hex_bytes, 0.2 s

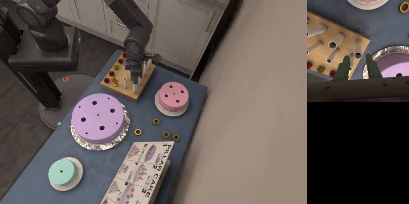R -8 704 498, 0 100 0, 10 0 -100, 33. Base. Camera 869, 9 88 47, 99 -11 0

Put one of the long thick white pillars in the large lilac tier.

80380A8FE800800800B3F800800800
